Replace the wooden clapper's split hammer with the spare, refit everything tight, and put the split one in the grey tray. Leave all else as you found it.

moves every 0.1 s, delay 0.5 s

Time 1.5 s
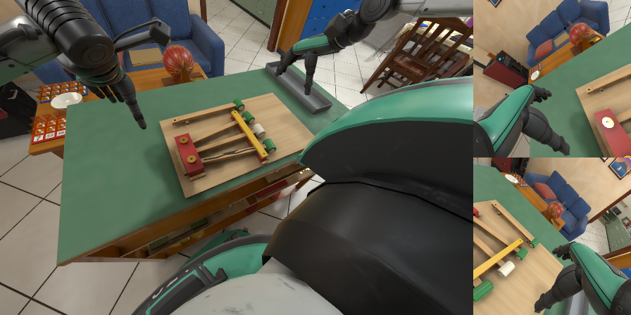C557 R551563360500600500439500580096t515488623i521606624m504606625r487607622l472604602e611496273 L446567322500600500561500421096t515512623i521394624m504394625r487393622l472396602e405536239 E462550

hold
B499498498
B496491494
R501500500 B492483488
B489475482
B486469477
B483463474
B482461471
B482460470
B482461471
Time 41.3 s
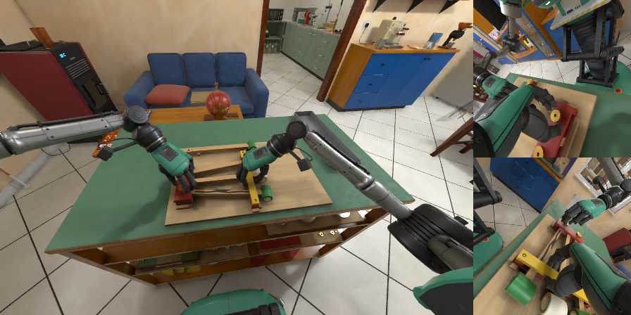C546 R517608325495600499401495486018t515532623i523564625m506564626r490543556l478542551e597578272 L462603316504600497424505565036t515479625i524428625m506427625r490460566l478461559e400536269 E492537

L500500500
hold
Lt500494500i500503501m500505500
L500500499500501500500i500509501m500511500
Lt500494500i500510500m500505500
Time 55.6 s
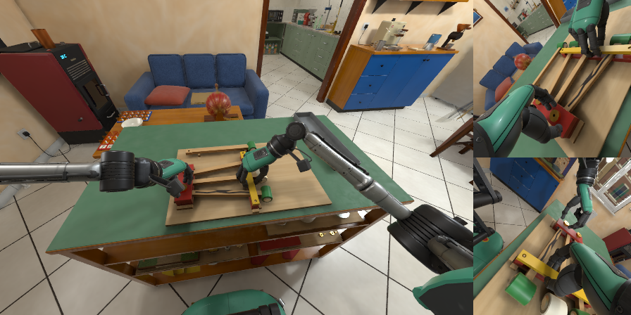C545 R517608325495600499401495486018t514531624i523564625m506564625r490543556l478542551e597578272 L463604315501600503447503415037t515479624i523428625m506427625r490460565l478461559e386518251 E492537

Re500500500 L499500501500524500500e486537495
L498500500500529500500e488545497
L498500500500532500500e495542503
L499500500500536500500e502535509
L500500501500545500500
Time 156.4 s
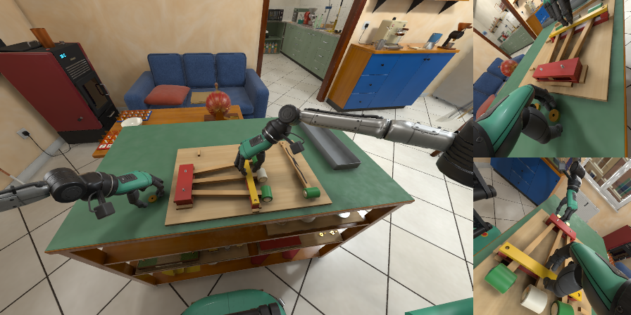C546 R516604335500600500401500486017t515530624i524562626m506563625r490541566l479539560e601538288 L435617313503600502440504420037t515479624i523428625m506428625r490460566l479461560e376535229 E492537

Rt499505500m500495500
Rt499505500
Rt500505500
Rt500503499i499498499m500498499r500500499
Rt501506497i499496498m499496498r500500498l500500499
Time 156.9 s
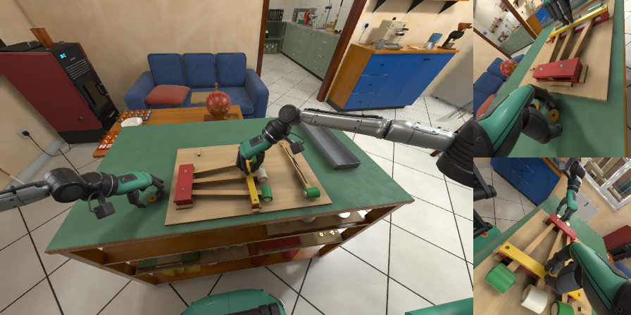C546 R516604335500600500401500486002t516536624i524552626m507554625r490541566l479539560e601538288 L435617313503600502440504420037t515479624i523428625m506428625r490460566l479461560e376535229 E492537

R500499500t501505498i499497499m499497498r500500497l500500497
Rt500504499r500500497
Rm500498499r500500497l500500497
Rl500501498
R500502500t501504499r500501498
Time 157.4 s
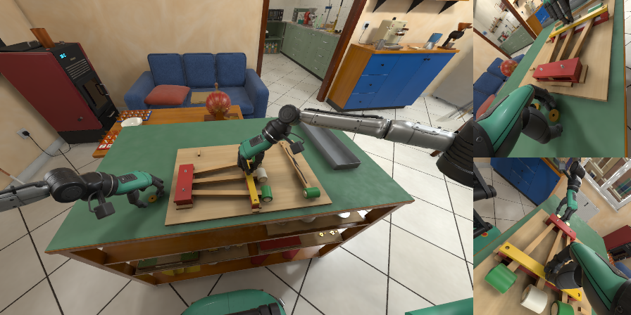C546 R516604335500600500401500486000t515541624i524550626m507551626r490541566l479539559e601538288 L435617313503600502440504420037t515479624i523428625m506428625r490460566l479461560e376535229 E492537

R500505500
R500508500
R500508500
R500510499t501506498i499495498m500496499e499501501
R501513499t501507497e499501501 Le500497501
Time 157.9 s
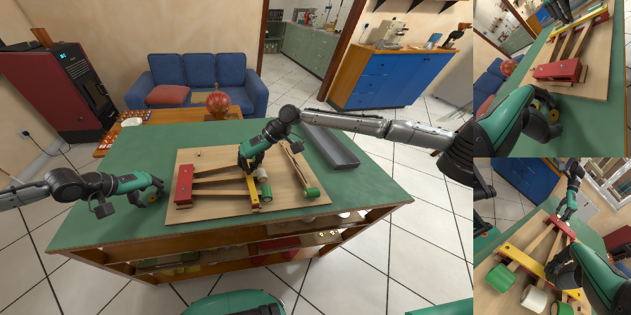C546 R516604335500600500401500486000t515541624i524550625m506550625r490541561l478540555e601538288 L435617313503600502440504420037t515479624i523428625m506428625r490460566l479461560e376535229 E492537

R501515500499500500500 L500500501
R501518499
R501519499t501508498
hold
R501516499
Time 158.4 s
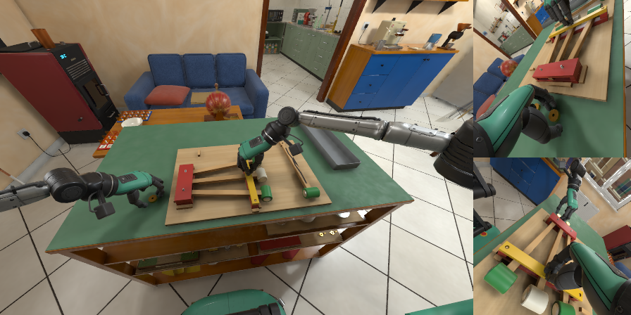C545 R516605335500600501401500486000t515540625i524548625m506549625r490541561l478540555e600538289 L435617313503600503440504420037t515479624i523428625m506428625r490460566l479461560e376535230 E492537

R501510499
R501504499
R501498499r500500499
R501495499
Ri499498499m499498498
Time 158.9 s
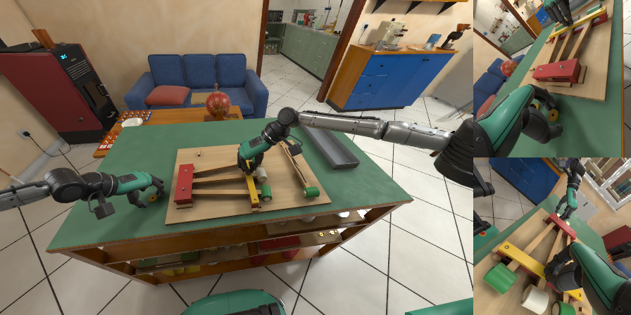C545 R516605336500600501401500487000t515540624i524548625m506549625r490541561l478540555e600538289 L435617313503600503440504420037t515479624i523428625m506428625r490460566l479461560e376534231 E492537

Rt501508497i499498499l501500499
Rt501510497m500497498r500501499
Rt501510497i498496499m500496498r500501498l500501498
Rt501507497i499498499m500498498r500500499l500500499
Rt500496500i501508501m500507500r500500502l500500502
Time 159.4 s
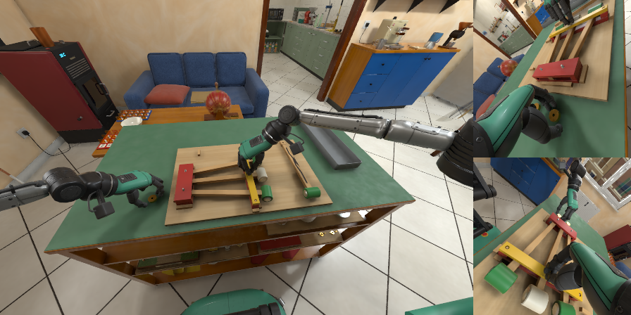C546 R516604335500600500401500486000t515541624i524548625m506549625r490541560l478540555e601538288 L435617313503600502440504420037t515479624i523428625m506428625r490460566l479461560e376534229 E492537

Rt500485500i502517500m500518500r500498504l500499503
Rt500482501i501521501m500520501r500497504
Ri500516500r500498504l500500502
Ri499508499r500500502
Rr500501502l500500502
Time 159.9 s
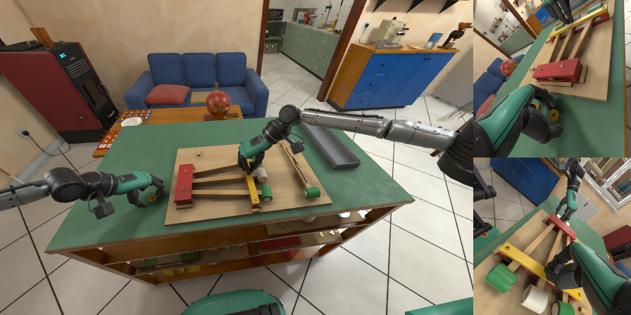C546 R516604335500600500401500486000t515542624i523549625m506550625r490542559l478541553e601538288 L435617313503600502440504420037t515479624i523428625m506428625r490460566l479461560e376534230 E492537

hold
Rr500501501
hold
Rl501499501
hold
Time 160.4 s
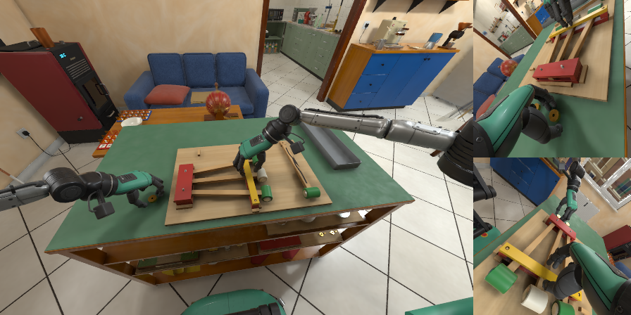C546 R516604335500600500401500486032t515524625i524570626m506571625r490539564l478540557e601538288 L435617313503600502440504420037t515479624i523428625m506428625r490460566l479461560e376534230 E492537

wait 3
R500499500
hold
hold
R500502500500500502500
R500505500500500504500
R501508500499500505500
R501509499
R500507499
hold
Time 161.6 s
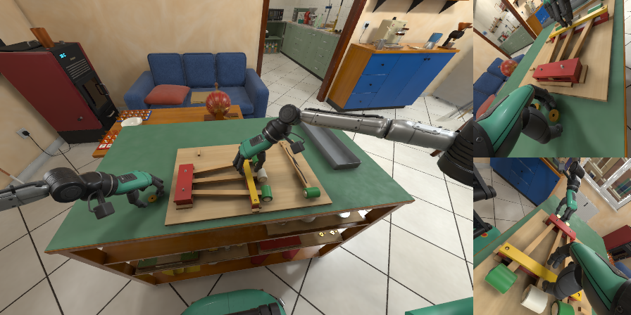C546 R516604335498600500401498486033t515523625i524571625m506571625r490540566l479539559e601538288 L435617313503600502440504420037t515479624i523428625m506428625r490460566l479461560e376534230 E492537

R500502500
hold
Rt500500499
Rt500507500i500494500m500494500
Rt500512500i500489500m500489500
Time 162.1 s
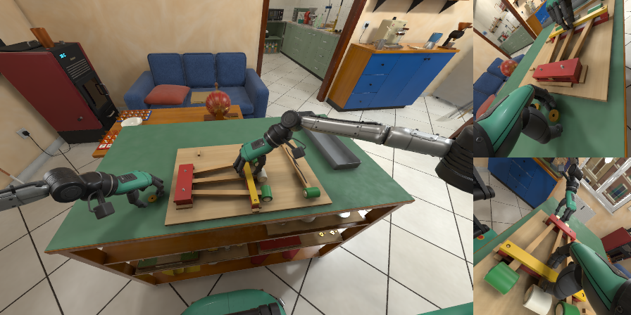C546 R516607335495600499401495486033t515523625i524571625m506571625r490540566l479539559e602541287 L435617313503600502440504420037t515479624i523428625m506428625r490460566l479461560e376534230 E492537

Ri500489500m500489500
Rt500504499i500498499m500499499
Rt501505497i499498498m500499497r500500498l500500498
Rt501510496i499497498m500497497r500500497
Rt501509497r500500497l501500497
Ri499495499m500495499r500500497
Rr500500497l501501498
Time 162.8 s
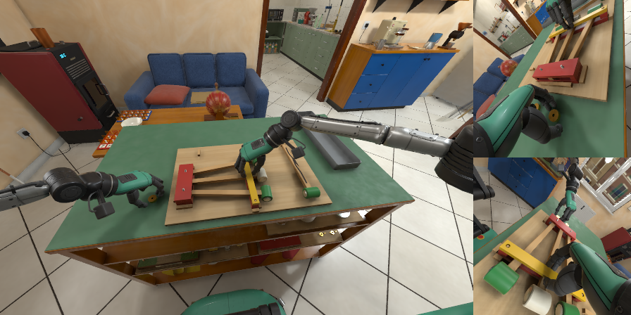C546 R516607335495600499401495486019t515529625i524563626m506564626r490540566l479539559e602541287 L435617313503600502440504420037t515479624i523428625m506428625r490460566l479461560e376534230 E492537

Rr500500497l500500498
Rt501508498r500500497l500500498
hold
R500500500r500501497l500501498
R500498500
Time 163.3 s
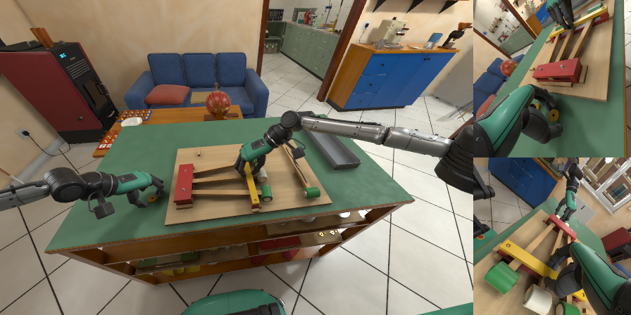C546 R516607335495600499401495486018t515531623i523564625m507564625r490540561l479539556e602541287 L435617313503600502440504420037t515479624i523428625m506428625r490460566l479461560e376534230 E492537

hold
Rr499501499l500501499
hold
hold
R500500499t501509498i500494499r500502499l500501499 Lt500495500i500504500m500506500
R500501499 Lt500489500i500510500m500510500
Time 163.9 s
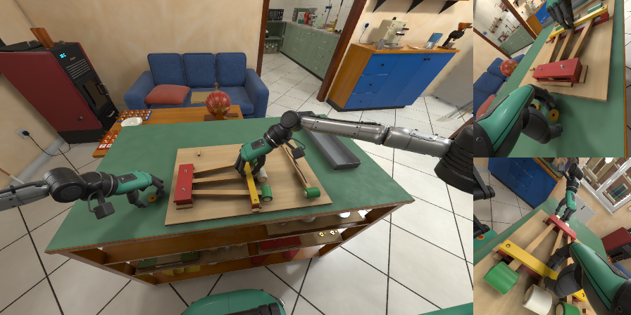C546 R516607335495600499401495486018t515531624i523564625m507564625r490541557l479540552e601541287 L435617313503600502440504420037t515479624i523428625m506428625r490460566l479461560e376534230 E492537

Lt500497499i500501500m500501499
R501501500 Lt500493499i500502500m500503499r500500498l500500498
Lt501489497i500504499m500505498r500500497
Lr500500497l501500497
Lt500492498r500500497
L500499500m500506498r500500497l501499498
L500495500t500494499i499502500m500505499r500500497l501499498
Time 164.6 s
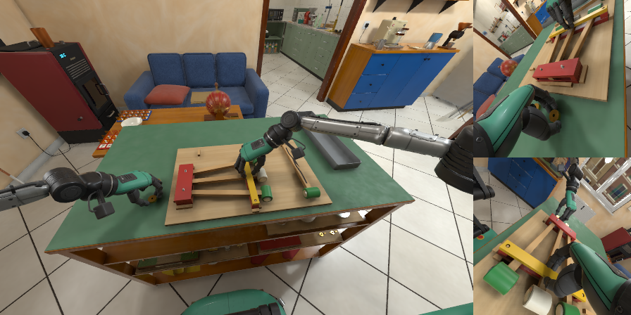C546 R516607335495600499401494486018t515531624i524563626m507564625r490543556l478542551e602541287 L435617313503600502440504420025t515473624i523433625m506433625r490460566l479461559e376534230 E492537

L500490500t500495499i499501500m500504499r500500497l500500498
L501485500l500500498
L501484500r500499497l500500498
L500489500l500499498
hold
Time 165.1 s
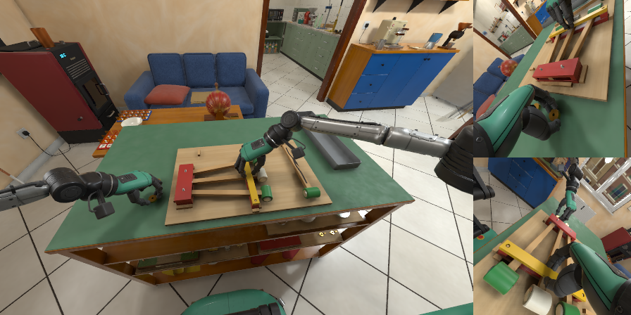C546 R516607335495600499401494486018t515531624i524563626m507564625r490543556l478542551e602541287 L435617313503600502440504420019t516470623i524436625m506435625r490460561l479460555e376534229 E492537

L500499500
Lr499499499l500499499
L501498500500499500500
L503494500500494500500
L505487500499488500500
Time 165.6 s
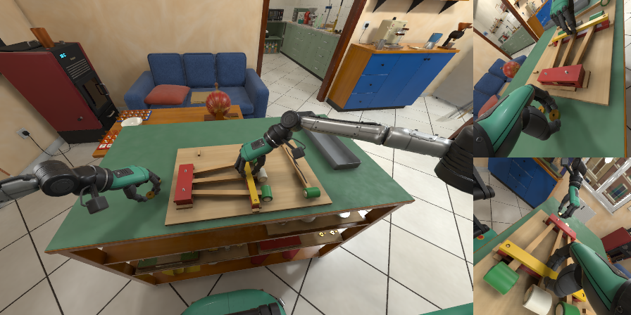C546 R516607335495600499401495486018t515531624i524563626m507564625r490543556l478542551e602541287 L435611313503600503440504420020t516470624i523435625m506435625r490459558l479460552e376533227 E492537

L508477500499478500500
L512470501500470500500
L515473502500463500500t499493498i500502499m500505498r500499499
L516480503500459500500t499492498
L517487503500455500500i500503499
L519494503500450500500t500491498m500506498e523492561
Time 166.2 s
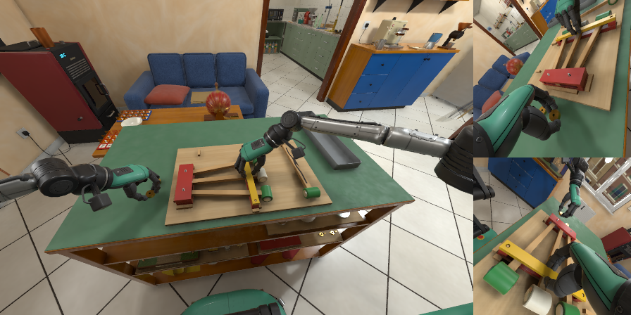C546 R516607335495600499401495486018t515531624i524563626m507564625r490543556l478542551e602541287 L437607313503600502450503413020t516470624i523435625m506435625r490458557l478458551e376533226 E492537

L521499502500447500500e535493571
L521500503499446501500e545498571
L521500503499446501500e551505564
L522501502498447501500e555501555
L522503501498448500500e554488544
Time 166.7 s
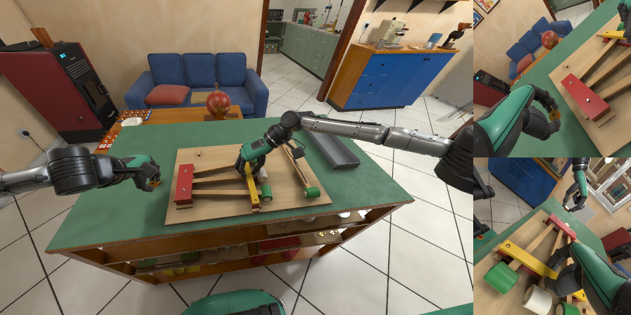C546 R516607335495600499401495486018t515531624i524563626m507564625r490543556l478542551e602541287 L444596314501600503520503402019t515470624i523436625m506435625r490457556l478458551e381530243 E492537

L520505501498450501500e555477535
L517507501498455501500e552476526
L515509502498462501500e543480517
L511508502498471500500e533487511
L508507500499481500500e527484506
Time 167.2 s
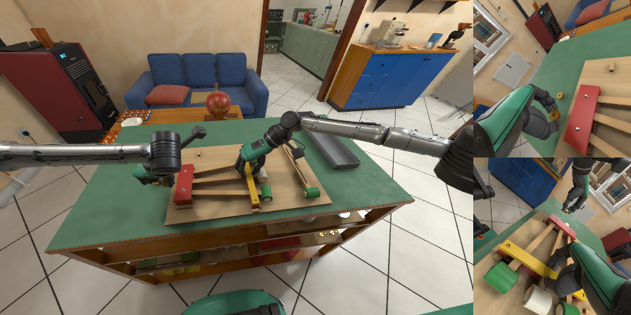C546 R516607335495600499401495486018t515531624i524563626m507564625r490543556l478542551e602541287 L454597316498600503592503461019t515470624i524436625m506435625r490457556l478458551e406528273 E492537

L504503500500489500500e523478502
L502500501e514484500
hold
hold
hold
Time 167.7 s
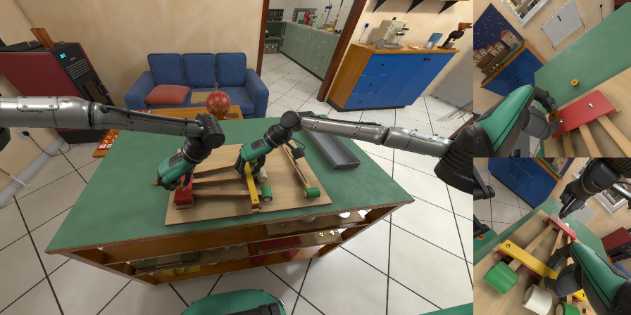C546 R516607335495600499401495486018t515531624i524564626m507564625r490543556l478542551e601541287 L462601316495600498595505530019t515470624i524436625m506435625r490457556l478458551e427519282 E492537

L500503500499500499500t501491498m500507498
L501505500
L501506500
L501505500
L500504500
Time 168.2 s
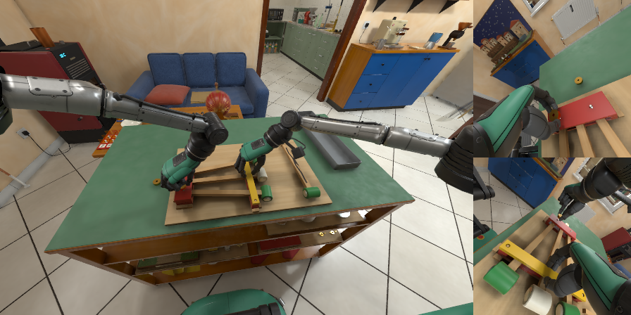C546 R516607335495600499401495486018t515531624i524564626m507564625r490543556l478542551e602541287 L462601316495600498594505534019t515470624i524436625m506435625r490457556l478458551e430514282 E492537

hold
hold
L500501500500505500500
L500500499500511500500
Ri499493498m499496499 L501500499500519500500
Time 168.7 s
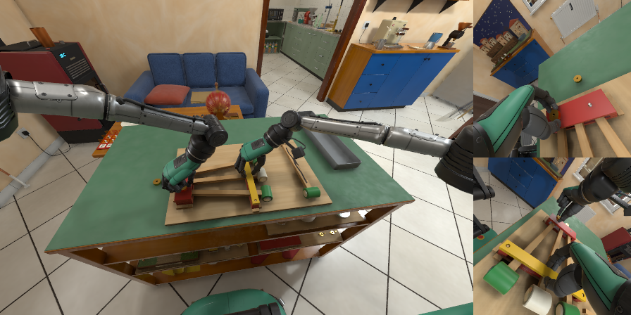C546 R516607335495600499401495486018t515531624i524563626m507564625r490543556l478542551e602541287 L462604316496600497594504534019t516469624i524436625m507435625r490457556l478458551e430516282 E492537

L501500499500527500500e489497496
L501500499501540500500t499492498i500502500
L501500499501551500500t499491497m499507497
L501500498500557500500
L500500498500559500500e460492479
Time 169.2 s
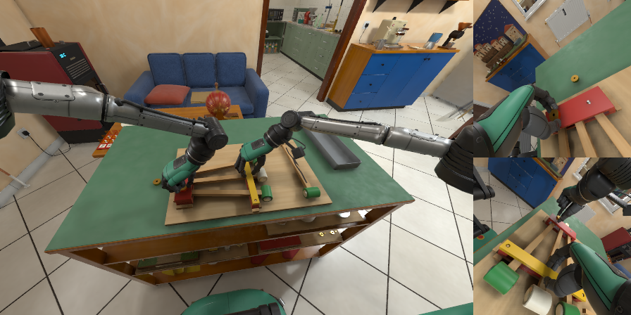C546 R516607335495600499401495486018t515531624i524563626m506564625r490543556l478542551e602541287 L462604316496600498599504515019t517469624i524436625m507435625r490457556l478458551e430514282 E492537

L500500498500559499500i499503499e447506473
L500500498500559499500e435524465
L500500498501559499500e435534455
L498500499501558499500e445525451
Re500497500 L498500500501555499500
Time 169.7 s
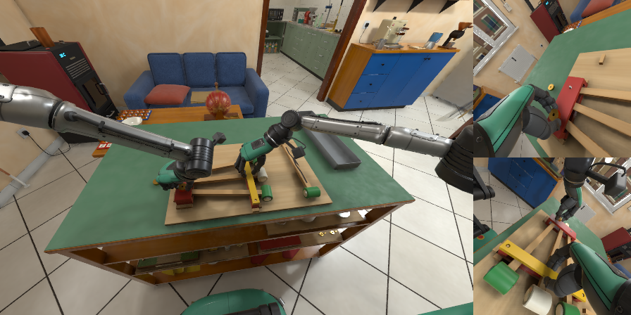C546 R516607335495600499401494486018t515531624i524563626m506564625r490543556l478542551e601541287 L463604316497600501576503435019t517469624i524435625m506435625r490457556l478458551e416509275 E492537

L499500500501553499500t498492498
L499500500501542499500
L499500501500529498500
L499500501500521499500
L499500501500518499500
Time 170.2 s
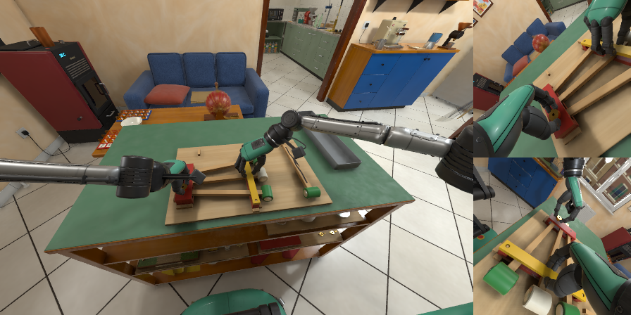C546 R516607335495600499401495486018t515531624i524563625m506564625r490543556l478542551e602541287 L463604315500600503472503404019t516469624i523435625m505435625r490457556l478458551e389519255 E492537

L499500501500518500500e508487505
L499500502500518500500e497507500
L499500502500520500500e486531495
Re501502499 L499500501500526500500e483547494
L498500501500531500500e487549496
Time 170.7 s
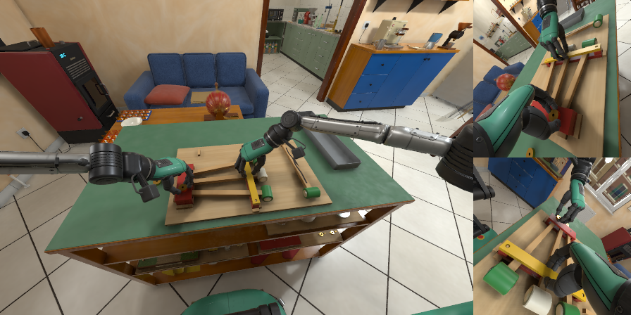C546 R516607335495600499401495486018t515531624i524563625m506564625r490543556l478542551e602540287 L462604315503600502432504427019t515469624i523436625m505435625r490457556l478458551e390510251 E492537

L498500501500533500500e497542504
L498501502500540500500t497490497i500502500m500506498
L498501502500550500500
R500501500 L498501502500557500500
L499501502500560500500
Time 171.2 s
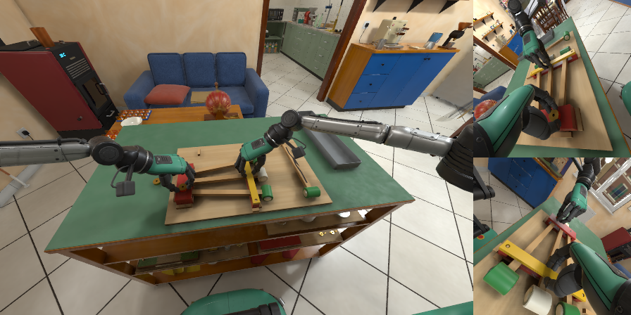C546 R516607335495600499401495486018t515531624i524563625m506564625r490543556l478542551e602541287 L463604315504600501408504461019t516470624i523436625m506436625r490457556l478458551e385525251 E492537

L500500502500560500500e544507543
L500500502500559501500
L501500502500550502500e542496530
L501500502499538502500
L500500501499523501500
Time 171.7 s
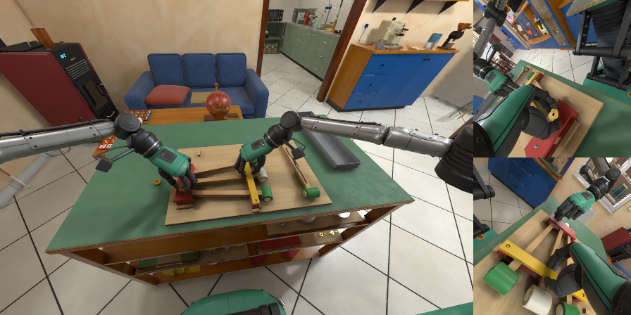C545 R516607335495600499401495486018t515531624i524563625m506564625r490543556l478542551e601541287 L462604316504600498412505548019t516469624i524435625m506435625r490457556l478458551e396537265 E492537

hold
hold
L500500499501502502500t497493498
L500500499501501502500t499497499i500501500m500503499
L500499499500492501500t501500500i500499500m500499500e494496497
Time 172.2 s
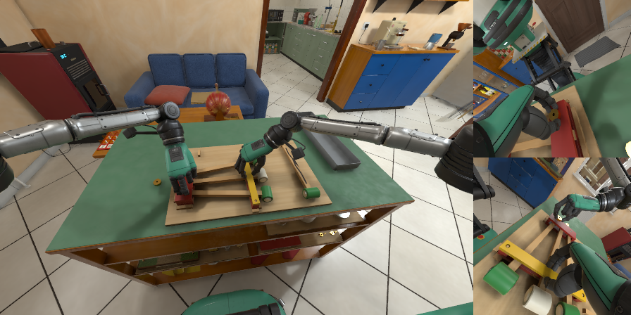C545 R516608335495600499401495486018t515531624i524563625m506564625r490543556l478542551e601541287 L462604317502600495471505596019t516469624i524435625m506435625r490457556l478458551e413537278 E492537

L500498499500479500500t500501500i500498500
L499497499500462500500t500501500i500498500m500498500
L499497499500448499500t500501500i500497500m500498500e459498471
L499498498500442499500t500503500i500496500m500496500
L499499498500440499500t500506500i500495500m500495500r500500503l500502504e457494459
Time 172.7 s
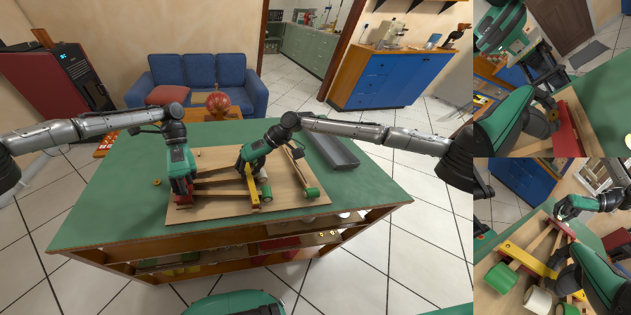C545 R516607335495600499401495486018t515531624i524563625m506564625r490543556l478542551e601541287 L462604316501600496469504595021t516470624i524435625m506435625r490457556l478458551e413536278 E492537

L500499499500440499500t500506500i500496500r500501504l500501503
L500499499500442499500m501498500r500502507l501502506e469488459
L501499499501451499500r500501504l501501504
L501498499501461499500r500499503l501501504e488482479
L501499499500466499500r500500502
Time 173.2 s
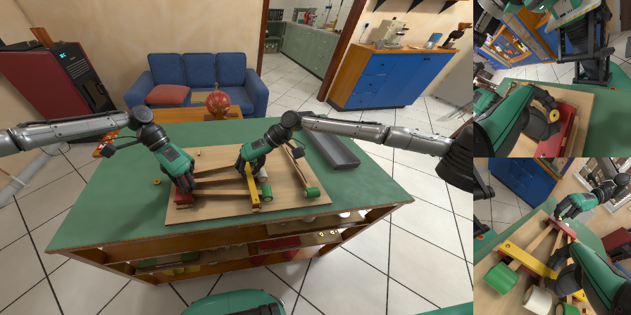C546 R516607335495600499401495486018t515531624i524563625m506563625r490543556l478542551e602541287 L462603316503600498407503536030t515474624i524430625m506430625r490457557l478459552e394534263 E492537

L501499500500468500500r500500502l500500502e499474493
L502499499500471500500e503474499
Rt500508498m500497499 L502499499500474500500r500501501
L501500499500474500500r500501501
L500500500500473500500
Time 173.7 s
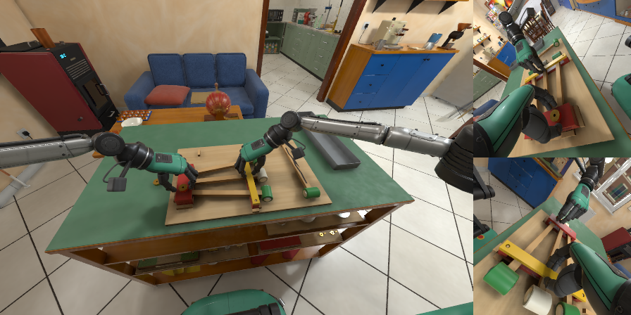C546 R516607335495600499401495486018t515531624i524563625m506564625r490543556l478542551e601541287 L462603315503600501411503455036t515478624i524428625m507428625r490458564l479461559e384526249 E492537

L500500500500466500500
L501500501500459500500e505511513
L501499502501453500500
L502499502500447501500e527504539
L502499502500443501500
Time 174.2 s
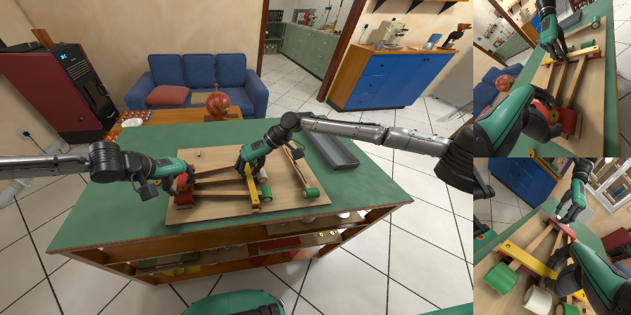C545 R516608335495600499401495486018t515530624i524563625m506564625r490543556l478542551e601541287 L463604315502600502443503418036t515478624i524428625m507428625r490460566l478461560e384522249 E492537

L501500502500441501500e544506547
L500501501499440501500
L500501500499440501500e544514535
L500502500498441501500e546504530
L501502500498441501500e548484525
